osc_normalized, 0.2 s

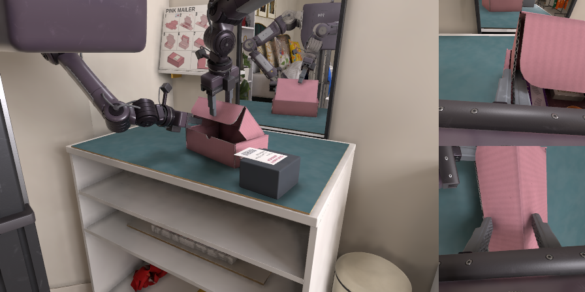R 497 118 170, 28 26 -92, 96 -1 29, 57. L 500 237 105, 96 2 -28, 3 -100 2, 2. Base. Camera -113 -519 343, 65 69 -32, 73 -69 1

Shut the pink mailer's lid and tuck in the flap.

[0.000, 0.000, 0.000, 0.000, 0.000, 0.000, -0.03, 0.000, 0.000, 0.000, 0.000, 0.000, 0.000, 0.63, 0.000, 0.000, 0.000]
